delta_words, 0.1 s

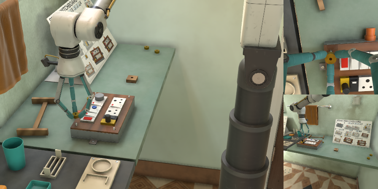R -212 697 1111, 0 100 0, 71 0 70, 17, tips 0 -15 198, 12 8 199, -14 7 199. Base. Camera 779, 0 49 87, 100 1 0

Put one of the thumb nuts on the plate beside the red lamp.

R down 3 tipaway 0 close 15t500514496i479488491m521488491 B500500500
